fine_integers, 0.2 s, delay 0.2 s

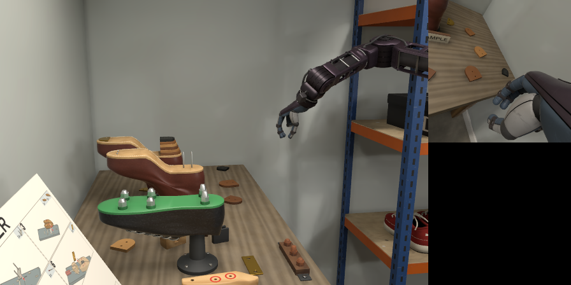R 544 33 197, 0 0 -100, 100 -5 0, 17, tips 14 32 102, 19 62 106, 5 63 104, -8 34 52, -18 33 47. Base. Camera -172 1079 456, 69 -69 -22, -71 -71 -1
54431,3276,19720,-22695,-21650,28,1736,1412,3239,10215,1880,6164,10576,513,6307,10398,-835,3354,5195,-1779,3299,4691,0,0,0

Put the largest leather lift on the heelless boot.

54423,3225,19723,-22695,-21656,11,7174,1212,-261,10415,1980,8164,10476,513,8207,10498,-833,3374,5567,-1750,3304,4935,-1,-4,0
